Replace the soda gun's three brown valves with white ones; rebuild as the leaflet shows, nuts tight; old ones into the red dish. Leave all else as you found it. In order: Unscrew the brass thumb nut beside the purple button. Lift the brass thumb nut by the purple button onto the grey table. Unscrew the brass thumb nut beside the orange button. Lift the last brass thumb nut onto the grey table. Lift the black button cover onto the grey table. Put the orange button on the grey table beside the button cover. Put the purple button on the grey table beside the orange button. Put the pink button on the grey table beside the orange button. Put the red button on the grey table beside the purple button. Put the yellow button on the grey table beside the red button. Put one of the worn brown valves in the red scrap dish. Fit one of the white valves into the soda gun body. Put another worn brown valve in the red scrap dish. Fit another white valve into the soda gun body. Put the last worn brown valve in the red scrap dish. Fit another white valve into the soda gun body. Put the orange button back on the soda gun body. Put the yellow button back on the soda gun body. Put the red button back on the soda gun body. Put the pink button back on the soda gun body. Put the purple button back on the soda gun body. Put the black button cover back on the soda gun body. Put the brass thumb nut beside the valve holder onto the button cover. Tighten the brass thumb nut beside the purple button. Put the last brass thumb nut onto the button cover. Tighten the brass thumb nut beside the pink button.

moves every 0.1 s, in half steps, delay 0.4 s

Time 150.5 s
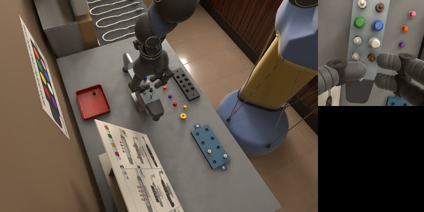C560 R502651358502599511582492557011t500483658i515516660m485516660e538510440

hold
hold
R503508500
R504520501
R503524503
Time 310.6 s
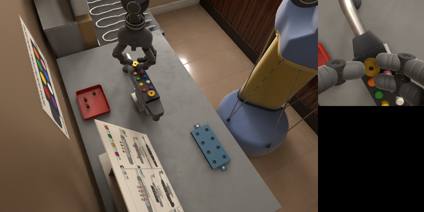C560 R486652382496600502599504485012t500481659i515515659m485515660e528532478

R506498499497596500500
R504498498496592502500e492518501
R504498501496594502500t500508496e502492494
R504498501496596502500
R503498500496598502500
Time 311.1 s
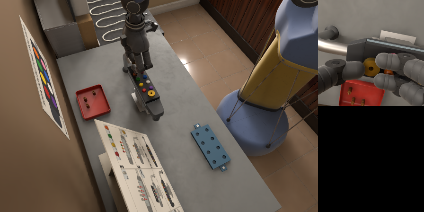C560 R486652382497600502547503412012t500480659i515515659m485515660e524541481

R503500500496594502500e494512498
R503498500496594502500e503486490
R503498500497594503500
R503498500496596502500
R503498500496584502500e488530506
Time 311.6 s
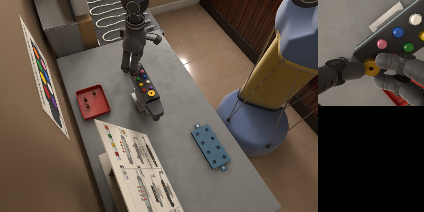C560 R486652382497600502464501407012t500481659i515515659m485515660e524543482

R503498500497548500500
hold
hold
R502496501500500500500
hold
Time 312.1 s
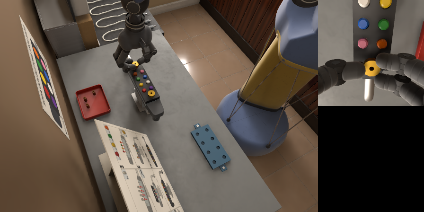C560 R486652382497600502407498463012t500481658i515515660m485515660e523544482

hold
hold
hold
hold
hold
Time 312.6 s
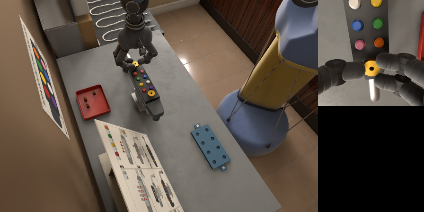C560 R486652382497600502405498470012t500481658i515515660m485515660e523544482

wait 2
R502498501500498500500t500504498i500497498m500496498e501494496
R503498500500490500500t500501500i500499500m500499500e508476491
R503500500502474501500t500499500i500501500m500502500e509472489
R503500500502454501500t500497500i500503500m500503500
R502500501503430500500t500495500i500505500m500505500
R502498501503410500500
R503496503503400497500t500497500m500503500
R503494503503396497500
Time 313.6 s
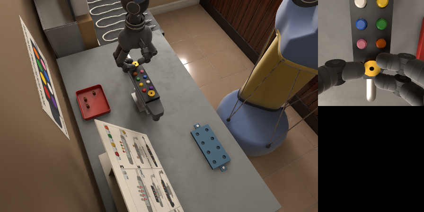C560 R487652382497600502409498458013t500481658i515516660m485516660e524540480

R503496503504396498500t500501500i500501500m500502500
R503496500503396500500t500501500i500501500m500501500
R503496500503396500500e514468483
R503496503504398498500
R503496503504396498500
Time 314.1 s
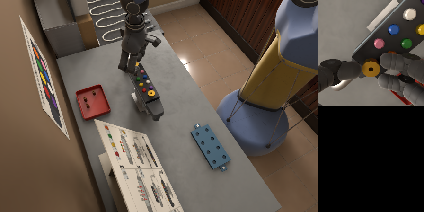C560 R486652382497600502479502402023t500476658i515521660m485521660e528532478

R503496500503396497500
R502496501501398498500e518468478
R503498503503396500500
R504496501503396500500
R503494500504396498500
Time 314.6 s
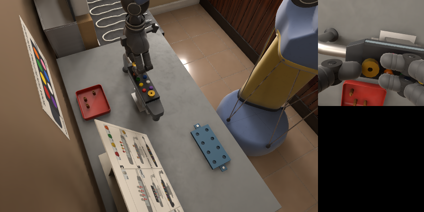C560 R486652382497600502559504420022t500476658i515521660m485522660e531524474

R502496501504396498500
R502496501504396498500
R503496503501396498500e520470470
R504496501501396498500
R503496503503394500500
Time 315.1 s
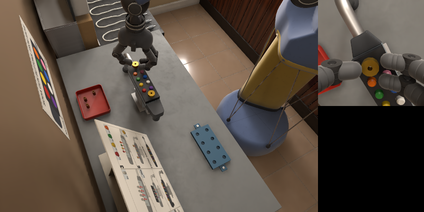C560 R486652382497600503600503500022t500476658i515521660m485522660e537514468

R503496500504396498500
R502496501504398498500
R502496501503396497500
R503496503503396497500e520476460
R503496503501392498500
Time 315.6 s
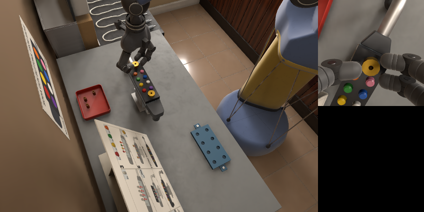C560 R486652382496600502558500581022t500476658i515521660m485522660e544505460

R504496501503392500500
R504496501504390498500
R502496501504392498500
R502498501503392497500e520484447
R502496501501420498500
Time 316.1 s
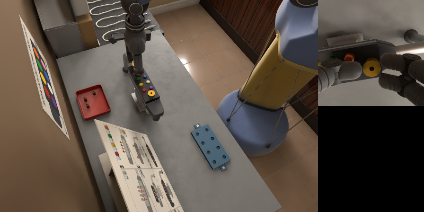C560 R486652382497600502468497595022t500476658i515521660m485522660e550497449

R502494501500462500500
hold
hold
Rt500501500i500499500m500499500
Rt500505500i500495500m500495500e485510506
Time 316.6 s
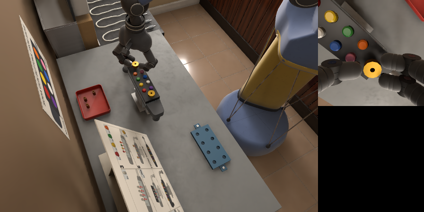C560 R486652382497600502408496538022t500476658i515521660m485522660e557491437

R502494501500502500500e480514518
R500494503500506500500t500504500i500495500m500495500e475518524
R502496501500512500500t500499500i500495500m500495500e474522528
R502498501499528502500i500495500m500495500e461534548
R502498501499544502500i500495500m500498500e446552572
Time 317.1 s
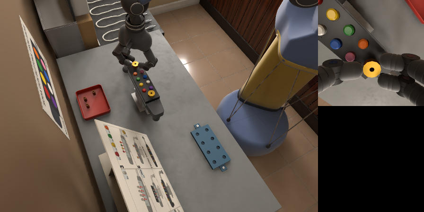C560 R486652382497600502407496537017t500479658i515519660m485519660e557491437

R503498503497564500500t500501500i500501500e441560576
R503498503497576500500t500504499i500499499m500497498
R504498501499586502500t500507497i500497498m500495497
R504498498499594502500t500506497
R503498500497600503500t500506497i500496498
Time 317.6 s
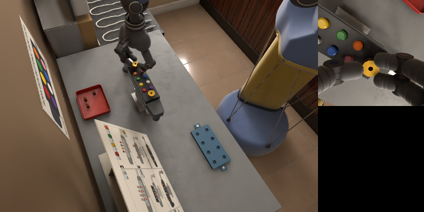C560 R486652382497600502419496559013t500479659i515513660m485515661e550497450

R503498500496604502500
R503498503496604502500t500506497i500495497m500494497
R503498500496606502500t500507497
R503498500499602502500
R503498500496604502500t500508496i500494496m500493496
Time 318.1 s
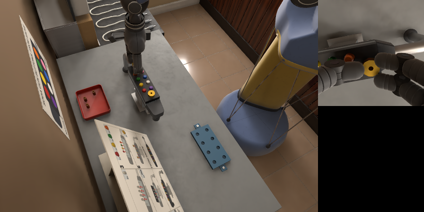C560 R486652382496600502488498599012t500480658i515514660m485515661e542506462

R503498500496602502500
R502498501496604502500
R503498500496602502500
R503498500496602502500
R503498500497598500500e487522503
